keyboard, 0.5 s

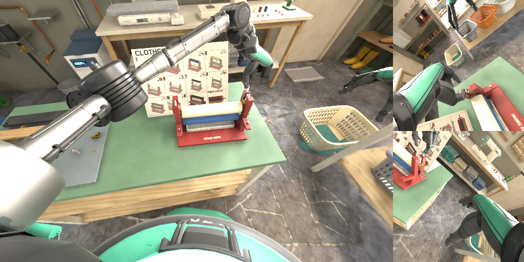R 479 293 303, -1 100 0, -26 0 97, 96, tips 15 -12 123, 21 106 124, 4 106 125, -13 107 122, -28 104 102. L 197 315 423, 1 100 -2, -99 1 -12, 14, tips 15 -27 124, 15 -68 126, 6 -43 72, -10 -40 66, -21 -40 58. Base. Head 6 50. Camera 546, -1 82 58, 100 1 0

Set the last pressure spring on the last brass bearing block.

L> r11 middle 0 0 2 little 1 1 2
